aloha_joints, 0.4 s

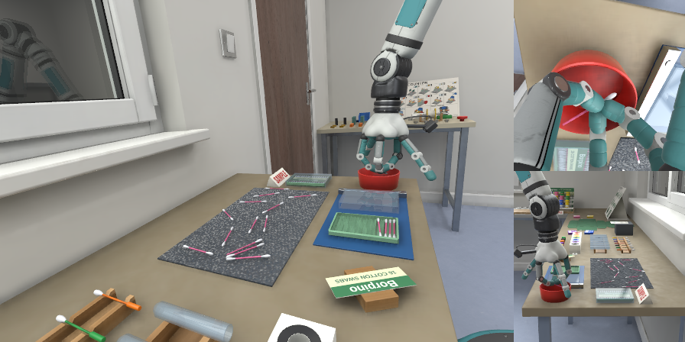R joints 9 18 136 13 23 -75, 428 -37 38, 6 8 -99, 59 80 10, 0, tips 0 -6 133, 110 -35 132, 6 6 134, -7 6 134, -109 -36 132. Torso joints 588. Base. Camera 300 669 246, 57 -78 -25, -82 -57 -11
[0.164, 0.313, 2.381, 0.234, 0.408, -1.317, 0.00, 0.000, -0.006, 0.133, 0.110, -0.035, 0.132, 0.006, 0.006, 0.134, -0.007, 0.006, 0.134, -0.109, -0.036, 0.132, 0.588, 0.000, 0.000, 0.000]

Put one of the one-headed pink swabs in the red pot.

[0.164, 0.312, 2.381, 0.234, 0.408, -1.317, 0.03, 0.000, -0.010, 0.133, 0.110, -0.035, 0.131, 0.008, 0.008, 0.134, -0.008, 0.009, 0.134, -0.110, -0.036, 0.131, 0.588, 0.000, 0.000, 0.000]
